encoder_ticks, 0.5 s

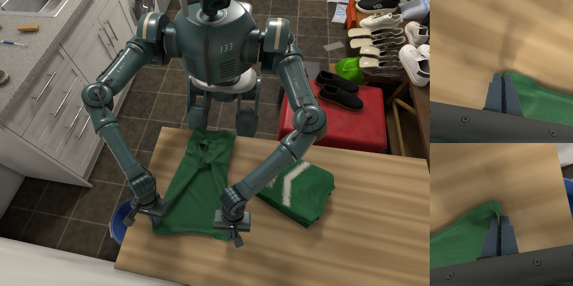R joints 94 17 -115 65 -89 58 55, 628 -118 855, 29 1 -96, -8 -100 -4, 3. L joints 91 23 -109 67 -95 61 55, 628 151 853, 29 0 -96, 11 -99 3, 3. Torso joints 366. Base. Camera 759 190 1738, -46 -16 -87, -19 98 -8
3116,2247,735,2790,1034,2704,2674,3,3080,2307,806,2810,969,2744,2670,3,366,0,0,2048

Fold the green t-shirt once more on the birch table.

3146,2234,725,2819,1012,2724,2719,0,3080,2307,806,2810,969,2744,2670,1,366,0,0,2048
